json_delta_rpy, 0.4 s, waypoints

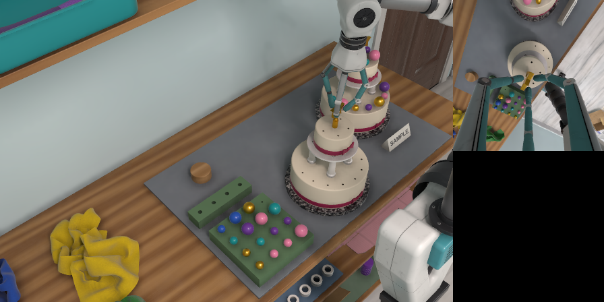R 411 -192 306, 5 0 -100, -100 1 -5, 25, tips 0 -19 199, 16 10 199, -17 10 200. Camera -177 645 1158, 56 -44 -71, -65 -76 -4

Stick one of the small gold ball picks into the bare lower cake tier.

{"arm": {"position": {"x": -1.3, "y": 3.7, "z": 34.5}, "rotation": {"roll": 0.0, "pitch": 0.4, "yaw": 0.5}, "grip": 0.15, "thumb": {"thumb_x": 0.0, "thumb_y": 0.1, "thumb_z": 0.0}, "index": {"index_x": 0.2, "index_y": 0.0, "index_z": -0.1}, "middle": {"middle_x": -0.2, "middle_y": 0.0, "middle_z": 0.1}}}
